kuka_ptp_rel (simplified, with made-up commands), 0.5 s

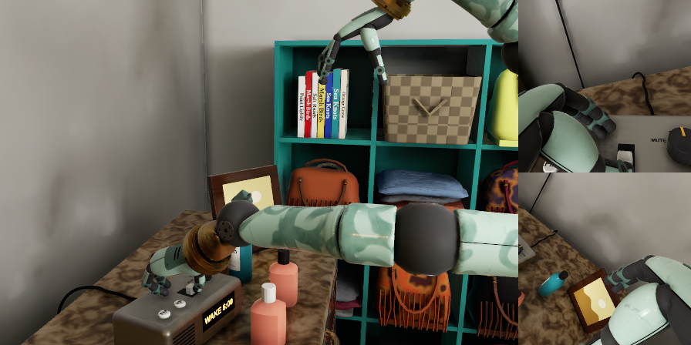R joints 153 -9 17 29 -12 -87 16, 447 -74 1120, 0 0 -100, 100 0 0, 81, tips 13 -10 103, 18 89 104, 3 90 105. L joints 95 23 70 36 110 33 -134, 635 171 826, 24 -53 -82, -92 -40 0, 34, tips 11 -12 105, 18 -57 106, 5 -59 105. Torso joints 536. Camera 252 734 1155, 40 -89 -23, -91 -41 0

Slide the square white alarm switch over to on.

R: PTP_REL {A1 0.13, A2 0.02, A3 0.02, A4 0.21, A5 0.01, A6 0.09, A7 0.02}
L: PTP_REL {A1 0.43, A2 0.00, A3 -1.49, A4 1.05, A5 -1.33, A6 -1.08, A7 3.44}
L: GRIP(0.0)
L: SET_thumb({thumb_x 3.7, thumb_y -40.8, thumb_z -14.7})
L: SET_index({index_x -0.5, index_y 25.1, index_z -10.3})
L: SET_middle({middle_x 0.7, middle_y 13.1, middle_z -4.6})
